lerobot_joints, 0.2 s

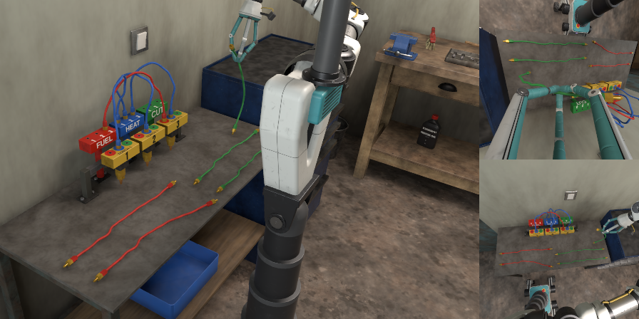R joints 96 83 -79 88 110 -103 -50, 458 -554 344, 2 35 -94, 50 81 31, 0, tips 0 -4 200, 3 4 199, -6 4 201. Torso joints 439. Base. Camera -289 877 929, 38 -76 -53, -87 -49 8
{"j1.pos": 96.4, "j2.pos": 83.3, "j3.pos": -79.3, "j4.pos": 87.9, "j5.pos": 110.4, "j6.pos": -103.0, "j7.pos": -49.5, "grip.pos": 0, "thumb_x.pos": 0.0, "thumb_y.pos": -4.0, "thumb_z.pos": 200.0, "index_x.pos": 3.0, "index_y.pos": 3.9, "index_z.pos": 199.3, "middle_x.pos": -5.5, "middle_y.pos": 4.0, "middle_z.pos": 200.7, "t1.pos": 438.6, "forward.pos": 0.0, "left.pos": 0.0, "turn_left.pos": 0.0}

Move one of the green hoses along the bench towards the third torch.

{"j1.pos": 92.3, "j2.pos": 85.4, "j3.pos": -81.3, "j4.pos": 98.9, "j5.pos": 107.1, "j6.pos": -93.9, "j7.pos": -43.1, "grip.pos": 7, "thumb_x.pos": 0.0, "thumb_y.pos": 9.9, "thumb_z.pos": 194.7, "index_x.pos": -10.0, "index_y.pos": -5.9, "index_z.pos": 193.2, "middle_x.pos": 12.7, "middle_y.pos": -7.4, "middle_z.pos": 192.8, "t1.pos": 438.6, "forward.pos": -0.1, "left.pos": 0.1, "turn_left.pos": 0.0}
